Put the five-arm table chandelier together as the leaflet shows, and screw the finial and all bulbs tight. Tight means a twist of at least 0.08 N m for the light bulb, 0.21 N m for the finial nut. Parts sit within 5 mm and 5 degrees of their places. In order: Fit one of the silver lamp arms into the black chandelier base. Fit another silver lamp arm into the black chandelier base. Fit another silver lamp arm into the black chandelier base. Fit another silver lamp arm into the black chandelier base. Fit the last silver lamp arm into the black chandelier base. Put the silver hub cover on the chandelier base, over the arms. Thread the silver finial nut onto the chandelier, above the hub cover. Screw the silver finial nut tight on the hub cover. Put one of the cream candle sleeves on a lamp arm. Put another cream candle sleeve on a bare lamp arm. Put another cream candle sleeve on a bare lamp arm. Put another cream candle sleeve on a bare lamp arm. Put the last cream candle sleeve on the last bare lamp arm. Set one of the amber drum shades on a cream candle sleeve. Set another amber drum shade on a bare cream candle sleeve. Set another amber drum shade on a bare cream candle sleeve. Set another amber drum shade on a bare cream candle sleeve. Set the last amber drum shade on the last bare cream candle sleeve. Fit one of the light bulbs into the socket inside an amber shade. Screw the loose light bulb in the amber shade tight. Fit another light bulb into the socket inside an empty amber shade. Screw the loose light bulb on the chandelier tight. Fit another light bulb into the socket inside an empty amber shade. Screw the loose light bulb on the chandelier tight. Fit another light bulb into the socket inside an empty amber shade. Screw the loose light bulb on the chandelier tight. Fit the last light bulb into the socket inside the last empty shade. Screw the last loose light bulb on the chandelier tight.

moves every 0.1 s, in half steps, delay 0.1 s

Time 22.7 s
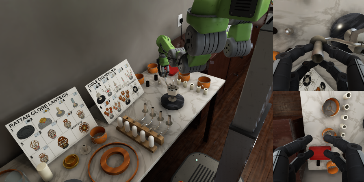C537 R609652598500600500434500425022t518481647i518519647m482519647r482481647e614611523 L531691554499600500529500404018t518516646i518482646m482493646r482507646e542620477

Lt500507500i500491500m500486501r500514501
Lt500504500i500493500r500513501
Lt500501500i500498500m500491501r500509501
Li500502501
hold
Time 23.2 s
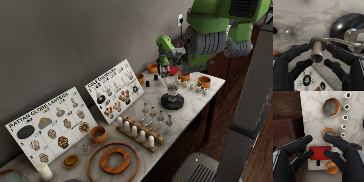C537 R609652598500600500434500425022t518481647i518519647m482519647r482481647e614611523 L531691554499600500529500404032t518523646i518474646m482479646r482521646e542620477

Li500502500
hold
hold
L499480496t500503500i500497500m500496500r500504500
L499458496
L502440496m500497500
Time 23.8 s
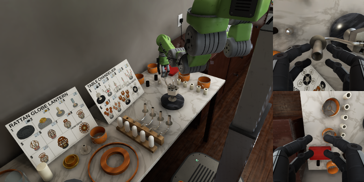C537 R609652598500600500434500425022t518481647i518519647m482519647r482481647e614611523 L530688554499600500529500404032t518524646i518476647m482476647r482524647e542620477

L502434493500502500500m500499500r500501500
L497444484500506500500
L489464470500510500500
L479492446499520501500
L469512423499528501500
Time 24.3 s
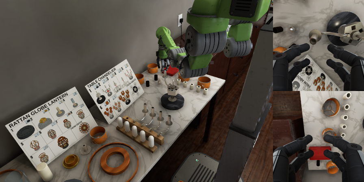C537 R609652598500600500434500425022t518481647i518519647m482519647r482481647e614611523 L529675550499600501524501403035t518525646i518474647m482474647r482526647e542619474

L462526403497536500500
L457534388499542499500
L456536381497544500500
L455536382497544500500
L456538384497546500500
